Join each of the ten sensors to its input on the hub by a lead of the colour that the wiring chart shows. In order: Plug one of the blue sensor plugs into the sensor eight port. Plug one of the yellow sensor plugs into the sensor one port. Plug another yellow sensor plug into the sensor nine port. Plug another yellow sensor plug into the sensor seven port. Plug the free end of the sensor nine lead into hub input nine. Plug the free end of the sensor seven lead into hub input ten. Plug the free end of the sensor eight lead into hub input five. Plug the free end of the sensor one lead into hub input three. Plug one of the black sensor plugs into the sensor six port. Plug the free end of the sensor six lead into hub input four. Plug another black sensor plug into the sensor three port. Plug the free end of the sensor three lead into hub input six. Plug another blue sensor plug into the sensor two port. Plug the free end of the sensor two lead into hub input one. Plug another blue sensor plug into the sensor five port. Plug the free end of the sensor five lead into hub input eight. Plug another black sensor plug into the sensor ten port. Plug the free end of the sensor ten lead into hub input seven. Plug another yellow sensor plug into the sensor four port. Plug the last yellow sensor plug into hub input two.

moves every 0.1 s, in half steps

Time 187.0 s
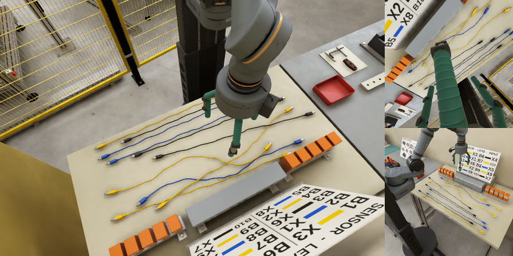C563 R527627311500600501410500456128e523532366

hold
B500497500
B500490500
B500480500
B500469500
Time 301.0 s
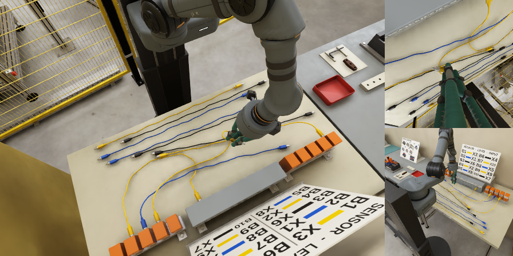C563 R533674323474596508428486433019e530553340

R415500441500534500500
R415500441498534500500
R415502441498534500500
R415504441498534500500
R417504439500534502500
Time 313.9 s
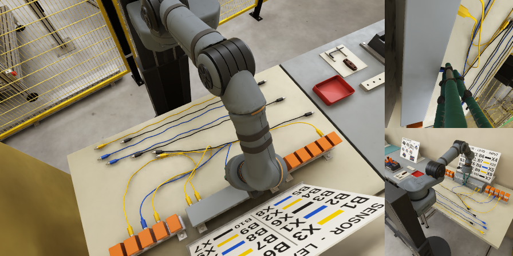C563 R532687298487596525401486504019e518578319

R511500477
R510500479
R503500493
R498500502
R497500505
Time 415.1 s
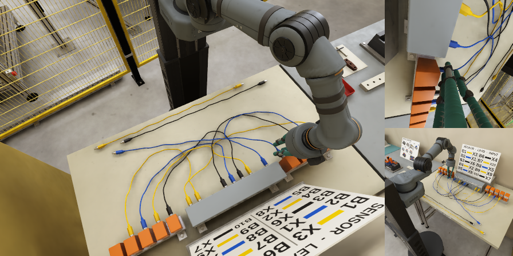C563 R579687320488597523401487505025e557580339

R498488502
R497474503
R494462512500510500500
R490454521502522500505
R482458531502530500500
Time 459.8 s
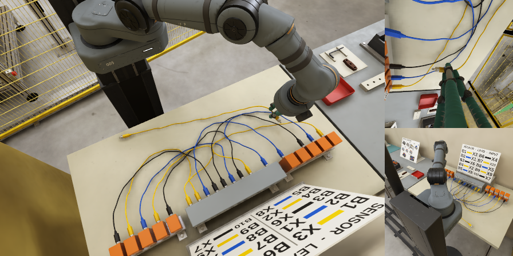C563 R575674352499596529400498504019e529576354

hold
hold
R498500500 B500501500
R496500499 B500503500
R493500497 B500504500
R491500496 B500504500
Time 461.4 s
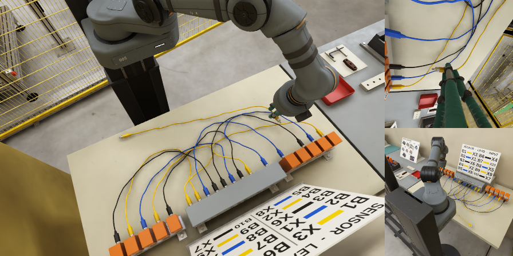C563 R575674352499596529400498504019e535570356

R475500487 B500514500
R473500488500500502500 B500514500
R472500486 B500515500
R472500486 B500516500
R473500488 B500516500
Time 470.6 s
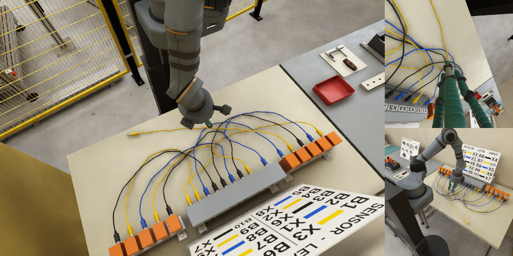C563 R510674344521595521454491588030e499548347

R398504511503536503500
R398504511503536503500
R398506513503536503500e418504518
R398506513501536506500
R398508511501538506500
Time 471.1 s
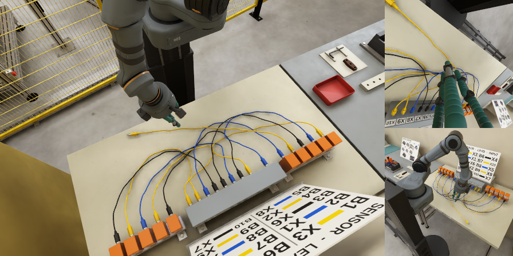C563 R482675347525596514487489599030e475549352

R398512511501538504500
R398516511503536503500
R404522511503536503500
R416532509501538504500
R432540507501534504500
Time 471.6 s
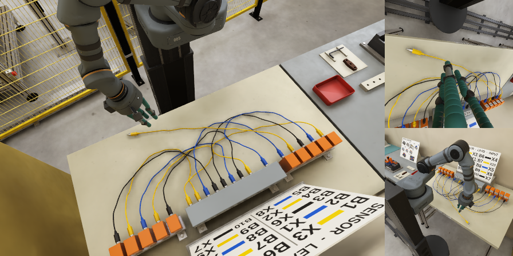C563 R456681350527596506523487596030e453554357

R452540505501528504500
R469530501501518504500
hold
R500502500
hold
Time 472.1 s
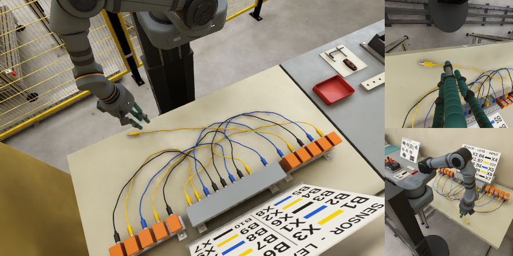C563 R449687350526596503537487592030e446560358

hold
R486512491
R473526481
R466538477500498500500
R467542479
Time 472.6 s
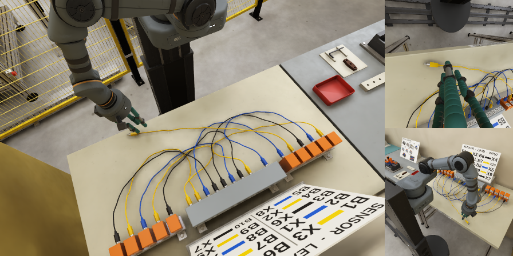C563 R444692347526596504536487592030e442565355

R477538487498498502500
R487534495498498502500
R493524497
R498514498
R498506500
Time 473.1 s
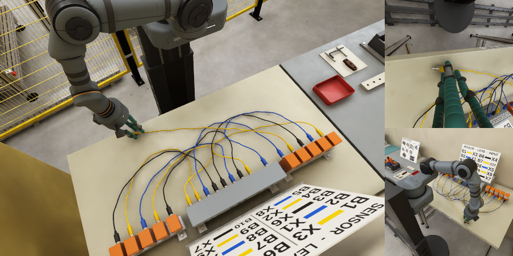C563 R440700345526597504535487593030e438573353

hold
R500500500
R500500500500500500480
hold
hold
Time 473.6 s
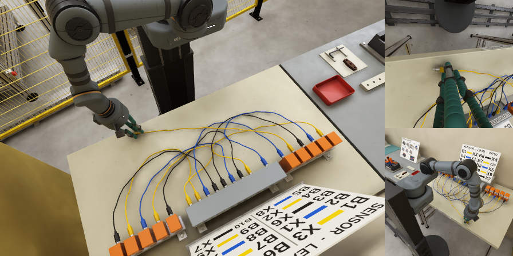C563 R440700345525597504535487593021e438573353

hold
hold
hold
hold
hold
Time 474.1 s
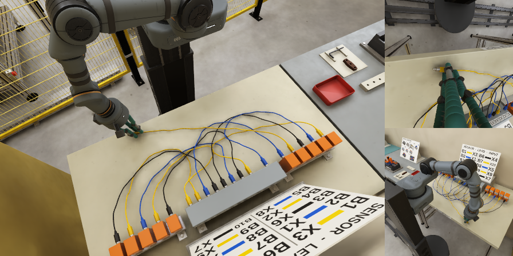C563 R440700345525597504535487593019e438573353

R500482500
R502462500500498500500
R508442498500490500500
R518430498500480500500
R534426495502470500500
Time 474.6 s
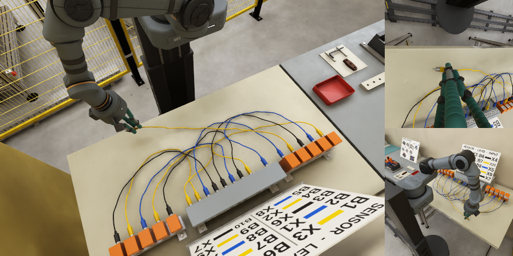C563 R443686345524597505526488596019e443562354

R551432491502464498500
R570450484502464498500
R584470481502464498500
R592482479502464500500
R592488481500464500500
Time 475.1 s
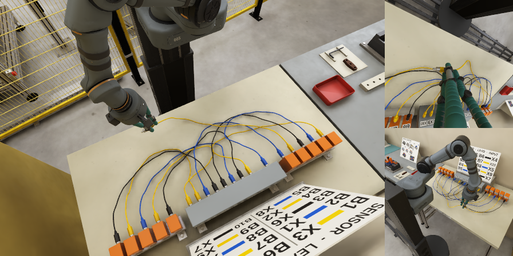C563 R463676340520597514492487599019e462551349

R590490482500464498500
R590492480500464498500
R590496480500464498500
R592498479500464500500
R592498479500464500500e586502489
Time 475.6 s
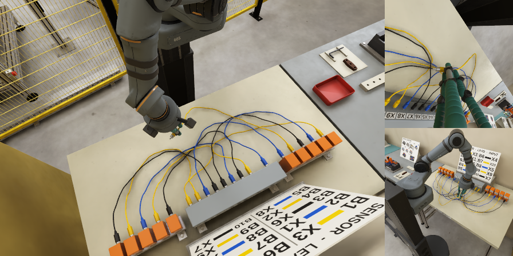C563 R488674335514597521458487590019e485549343

R590498480500464498500e580506490
R590500480500466498500e578508491
R589500478500466498500
R589500478500464498500
R590502480500464498500
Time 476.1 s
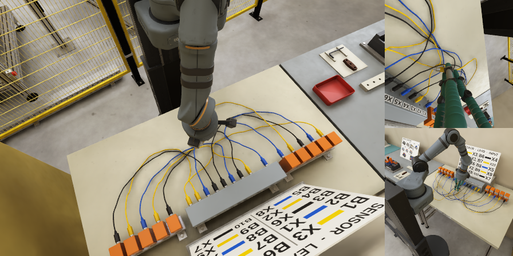C563 R512674330507597525431487571019e507551341

R590504480500466500500
R587504478498466500500
R589504478498464498500
R589506476500464498500
R587510474500464498500
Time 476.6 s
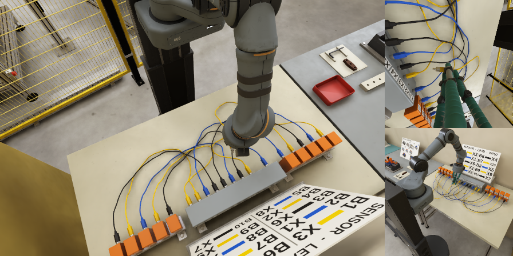C563 R537676324498597526411486543019e528557340

R584516473500466498500
R568530475500466498500
R548544475498466498500
R529542475498470498500
R514532480498478498500
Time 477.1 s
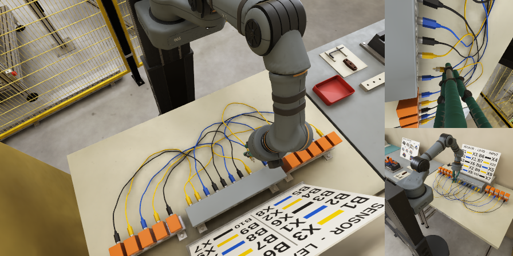C563 R551685317490597524402486514019e541570337

R503518487498488498500
hold
R500500500500500498500
hold
hold
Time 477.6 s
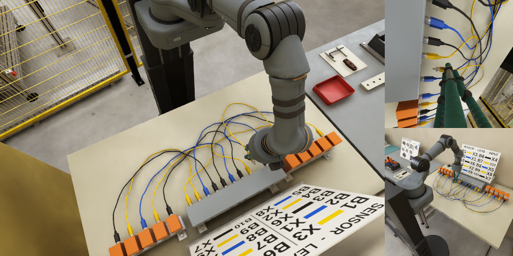C563 R551686316491597523401488511019e541572336

R507500484500496502500
R512502471502492502500
R514502470
R511502475
R510500479
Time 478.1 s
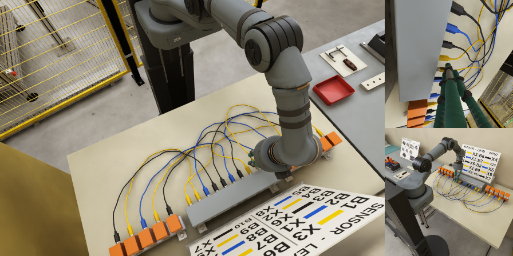C563 R554687310489596524401487507019e542577333

R510498481
R509498477
R511500475
R511500475
R510500479
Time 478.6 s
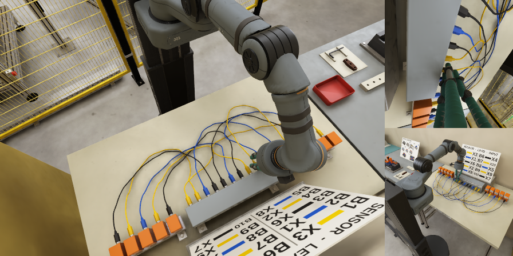C563 R555687308488596526401486508019e542582331

R503500493
R498500502
R497500505
hold
hold
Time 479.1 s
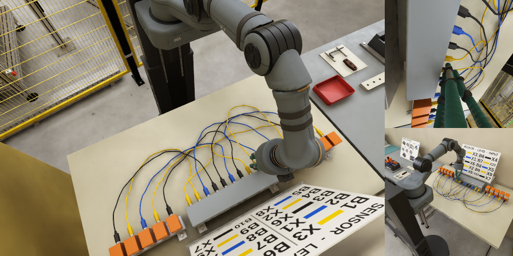C563 R555687308489597523401487507019e542579332

R497498505500500500510
R497498505500500500506
hold
hold
R502498500
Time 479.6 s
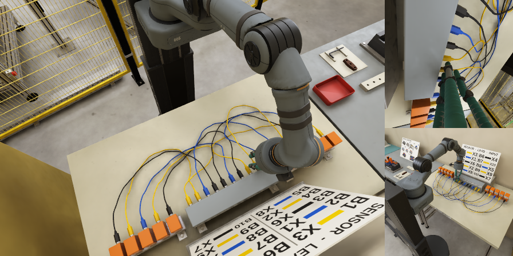C563 R555686308489597523401487507025e542578332

R500480502
R494460510500500500540
R480446531500500500540
R464442549500500502540
R442450552500500502540
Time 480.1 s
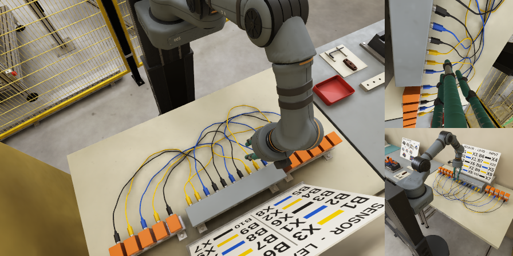C563 R549674316489597522401487507042e540565337

R424462546502500502540
R412470538502498502540
R409474535502498502535
R410476537e451462519
R409476535
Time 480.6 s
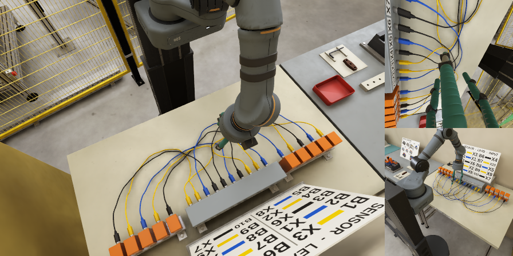C563 R526667326490597523401488507086e527549343

R409476535
R407476533
R407476531502498502500
R409476531
R416478529
